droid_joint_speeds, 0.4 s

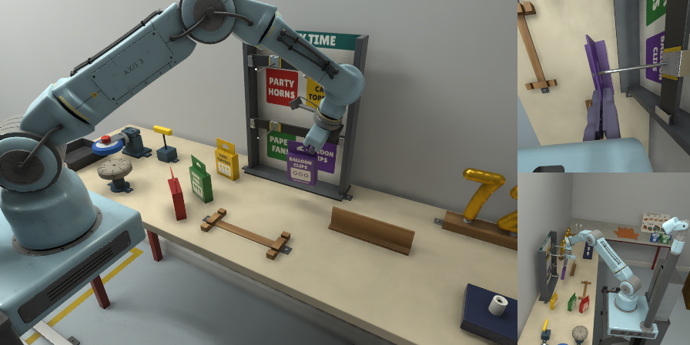R joints 38 54 -7 72 5 78 6, 556 -351 188, 10 35 -93, 99 7 14, 1. Torso joints 586. Camera -190 -647 598, 73 45 -52, 52 -86 -3

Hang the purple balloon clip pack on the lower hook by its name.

[-0.06, 0.18, 0.00, -0.36, -0.06, 0.18, 0.08, 1.00, 0.000]
